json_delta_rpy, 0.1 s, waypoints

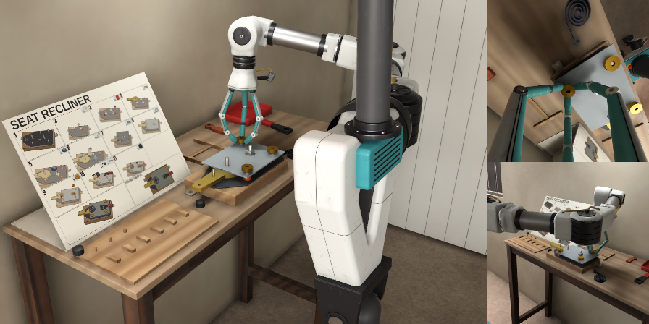R 535 -383 71, -1 6 -100, -47 88 5, 22, tips 0 -17 198, 16 10 198, -15 8 198. Base. Camera -307 791 708, 52 -73 -44, -81 -58 1

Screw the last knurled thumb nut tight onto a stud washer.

{"arm": {"position": {"x": -1.2, "y": 0.2, "z": 1.3}, "rotation": {"roll": -0.1, "pitch": 0.0, "yaw": -61.8}, "grip": 0.05, "thumb": {"thumb_x": 0.0, "thumb_y": 17.5, "thumb_z": -5.8}, "index": {"index_x": -23.2, "index_y": -14.0, "index_z": -9.9}, "middle": {"middle_x": 23.8, "middle_y": -11.2, "middle_z": -10.0}}, "base": {"forward": -0.1, "left": 0.2, "turn_left": 0.0}}
